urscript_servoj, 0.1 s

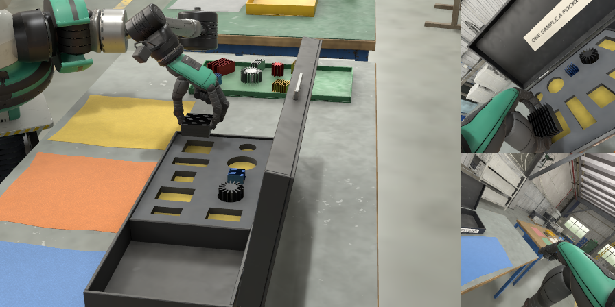R joints 20 111 42 125 87 -68 53, 499 -250 314, 43 0 -90, 90 0 43, 96, tips 15 -12 123, 21 106 124, 4 106 125, -13 107 122, -28 104 102. L joints 102 70 -65 114 58 -113 87, 527 368 110, -3 0 -100, -55 -84 1, 51, tips 15 -12 124, 24 -78 125, 6 -78 125, -10 -42 56, -22 -41 51. Torso joints 118. Base. Camera 1809 -104 719, -82 35 -45, 39 92 -1
servoj([0.3477, 1.9342, 0.7258, 2.1889, 1.5165, -1.1836, 0.9202]) # right
rq_move(0) # right
set_thumb([0.015, -0.012, 0.123]) # right
set_index([0.021, 0.106, 0.124]) # right
set_middle([0.004, 0.106, 0.125]) # right
set_ring([-0.013, 0.107, 0.122]) # right
set_little([-0.028, 0.104, 0.102]) # right
servoj([1.7779, 1.2174, -1.1312, 1.9886, 1.0087, -1.9752, 1.5170]) # left
rq_move(121) # left
set_thumb([0.015, -0.012, 0.124]) # left
set_index([0.024, -0.078, 0.125]) # left
set_middle([0.006, -0.078, 0.125]) # left
set_ring([-0.010, -0.042, 0.056]) # left
set_little([-0.022, -0.041, 0.051]) # left
set_torso([0.118])
set_base([0.000, 0.000, 0.0000])

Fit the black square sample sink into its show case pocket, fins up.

servoj([0.3508, 1.9330, 0.7274, 2.1880, 1.5186, -1.1858, 0.9179]) # right
servoj([1.7519, 1.2285, -1.1618, 2.0082, 0.9932, -1.9306, 1.5506]) # left
rq_move(161) # left
set_thumb([0.016, -0.035, 0.121]) # left
set_index([0.023, -0.066, 0.123]) # left
set_middle([0.006, -0.066, 0.122]) # left
set_ring([-0.011, -0.042, 0.056]) # left
set_little([-0.021, -0.041, 0.051]) # left
